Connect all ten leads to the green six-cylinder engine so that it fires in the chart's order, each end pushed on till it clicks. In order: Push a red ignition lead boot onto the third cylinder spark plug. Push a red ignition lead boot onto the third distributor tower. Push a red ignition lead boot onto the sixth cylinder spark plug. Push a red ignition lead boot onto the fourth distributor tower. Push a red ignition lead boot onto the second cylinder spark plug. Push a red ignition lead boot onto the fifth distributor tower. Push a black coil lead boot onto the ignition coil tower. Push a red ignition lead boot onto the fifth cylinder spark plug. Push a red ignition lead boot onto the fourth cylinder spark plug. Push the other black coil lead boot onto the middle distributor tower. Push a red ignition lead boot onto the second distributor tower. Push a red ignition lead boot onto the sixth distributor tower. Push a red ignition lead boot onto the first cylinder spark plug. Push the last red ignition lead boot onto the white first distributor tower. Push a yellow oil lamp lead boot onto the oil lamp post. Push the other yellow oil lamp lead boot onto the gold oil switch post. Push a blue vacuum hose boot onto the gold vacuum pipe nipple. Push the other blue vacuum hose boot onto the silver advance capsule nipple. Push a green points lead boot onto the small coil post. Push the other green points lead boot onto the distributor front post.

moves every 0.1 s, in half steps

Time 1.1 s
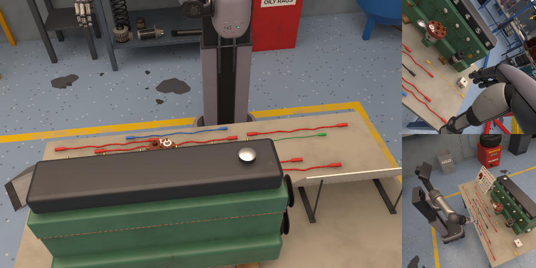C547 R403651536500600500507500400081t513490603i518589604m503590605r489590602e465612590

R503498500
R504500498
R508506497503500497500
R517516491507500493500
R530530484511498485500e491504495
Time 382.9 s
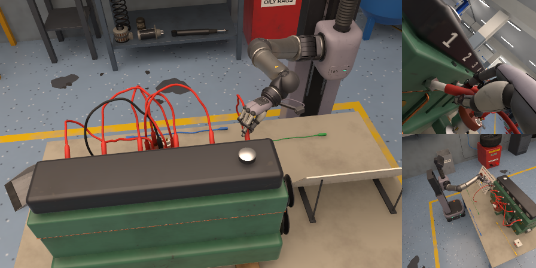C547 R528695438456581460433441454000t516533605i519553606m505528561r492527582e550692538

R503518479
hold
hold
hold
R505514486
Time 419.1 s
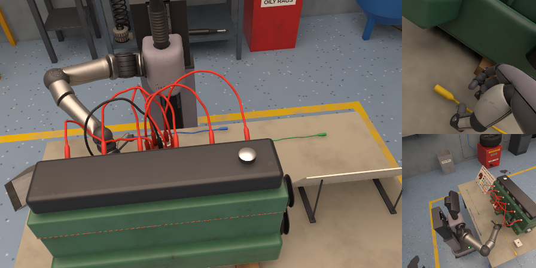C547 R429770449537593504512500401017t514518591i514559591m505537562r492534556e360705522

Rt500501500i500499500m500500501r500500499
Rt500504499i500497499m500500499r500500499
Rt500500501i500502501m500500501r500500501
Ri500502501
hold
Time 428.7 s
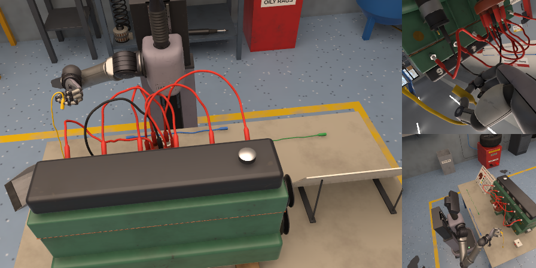C547 R381691474464472411592503462002t514528590i515547592m505538553r492536547e354747574

hold
hold
hold
hold
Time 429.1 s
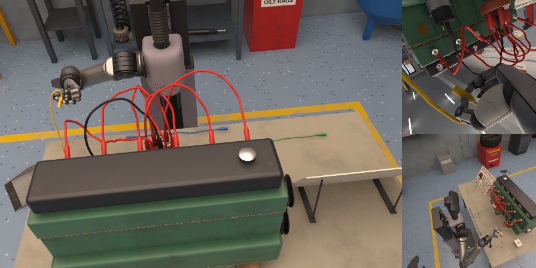C547 R380690474464466413591507460002t514528590i515547592m505538553r492536547e354747575

hold
hold
hold
R504500498
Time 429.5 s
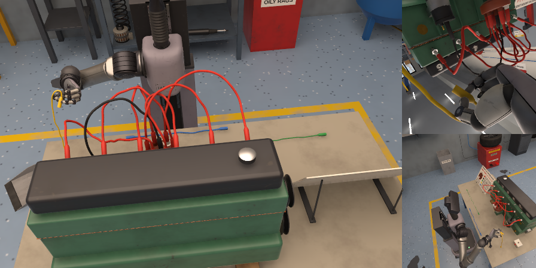C547 R380690474464466413591507460002t514528590i515547592m505538553r492536547e354747575

hold
hold
R504500498
hold
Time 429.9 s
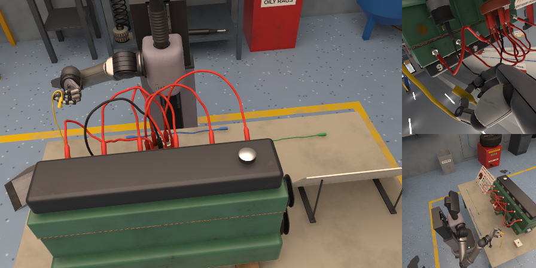C547 R380690474464466413591507460002t514528590i515547592m505538553r492536547e354747575

hold
hold
hold
hold
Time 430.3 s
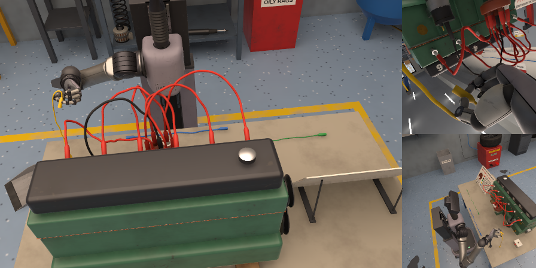C547 R380691474464466413591507460002t514528590i515547592m505538553r492536547e354748575

hold
hold
B500507500
B500521500
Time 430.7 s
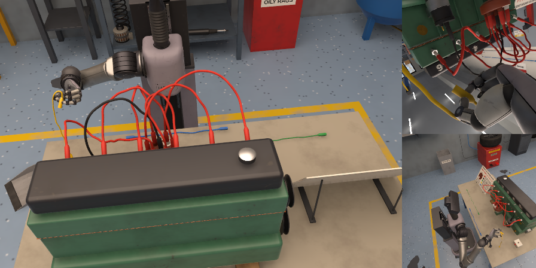C547 R381691474464466413591506460002t514528590i515547592m505538553r492536547e355748575

B500538500
B500549500
B500553500
B500550500
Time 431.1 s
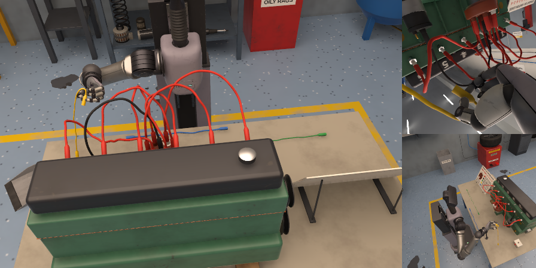C547 R402690476465466413591507460002t514528590i515547592m505538553r492536547e373747577

B500539500
B500523500
hold
hold
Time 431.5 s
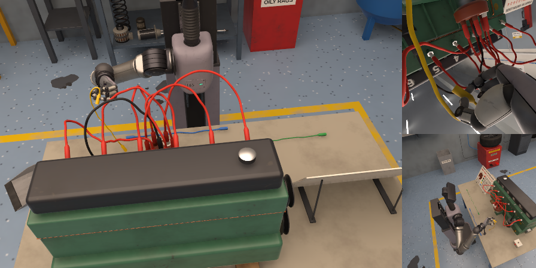C547 R410690476464466413591507460002t514528590i515547592m505538553r492536547e384748578

hold
hold
hold
hold
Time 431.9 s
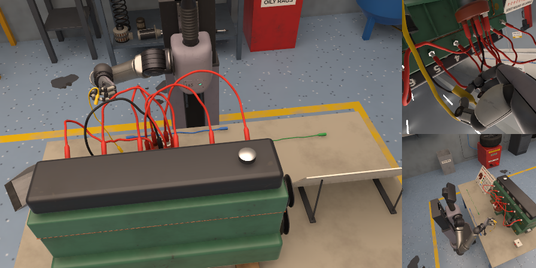C547 R409690476464466413591507460002t514528590i515547592m505538553r492536547e383748578

hold
hold
R503500500
R503510500e500510500
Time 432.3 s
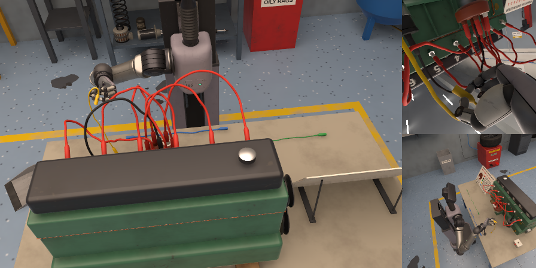C547 R409691476464466413591507460002t514528590i515547592m505538553r492536547e384748578

R503526500e500526500
R501544499e501546501
R501558499e503556506
R501564499e503560506
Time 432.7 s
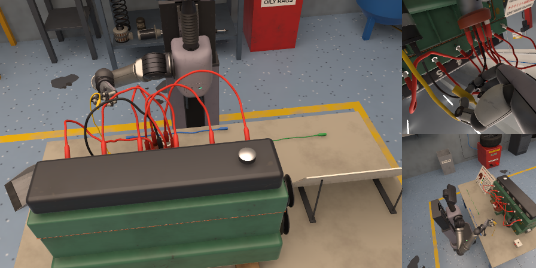C547 R409697476464466413591507460002t514528590i515547592m505538553r492536547e384753578

R503558500e500558503
R503542500e497548494
hold
hold
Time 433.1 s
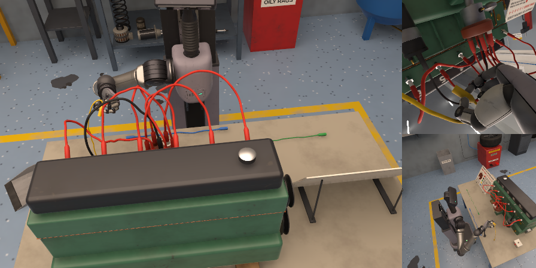C547 R409704476464466413591507460002t514528590i515547592m505538553r492536547e384761578

R503502500
hold
hold
R496494502491504513500
R487488505481508524500
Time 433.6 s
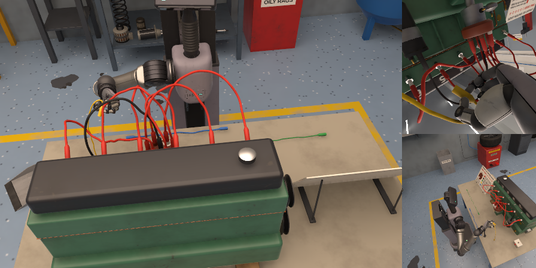C547 R409704477465464414591508459002t514528590i515547592m505538553r492536547e384761578

R480484507475512534500
R476484508472512537500
R471492506480510531500
R463506505491506519500
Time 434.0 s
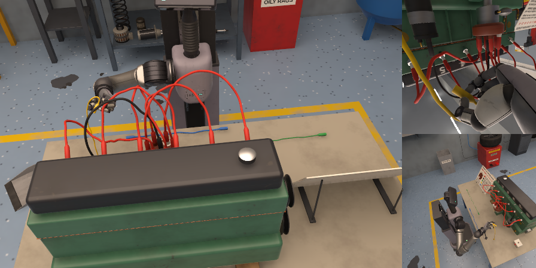C547 R405701478468447421586519453002t514528590i515547592m505538553r492536547e384761582

R455528502509502502500
R446546500523500486500
R440558497533498476500
R437564494540496471500
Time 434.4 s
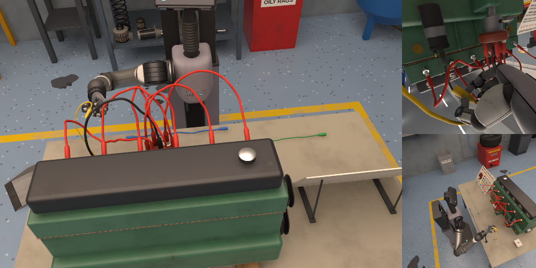C547 R398707478466455417587519454002t514528590i515547592m505538553r492536547e386759588

R437566494541496470500
R436568496542496468500
R436566496541498467500
R436568493542500465500
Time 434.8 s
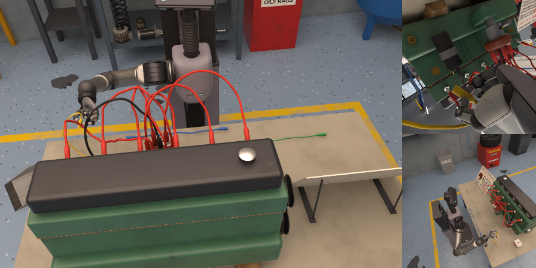C547 R386720477462484409591512460002t514528590i515547592m505538553r492536547e386759589

R434568492542502465500
R434568492542502468500
R434568492542504468500
R436566490542504468500
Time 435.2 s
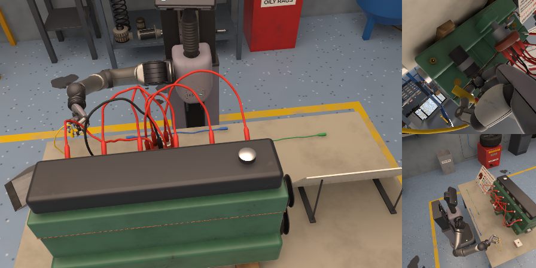C547 R376731476460511409592505461002t514528590i515547592m505538553r492536547e385756589

R440562483538506470500
R445556474534506474500
R458546451526504480500
R470536429518504486500
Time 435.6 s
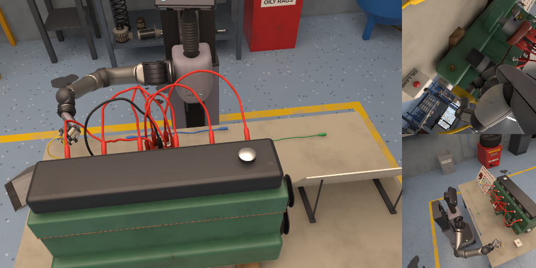C547 R367741471461532414591499459002t514528590i515547592m505538553r492536547e382751585

R483524409
R488518397t501509496i502491495
R492512390t501511495i502490494
R493512388t502512494i503489493
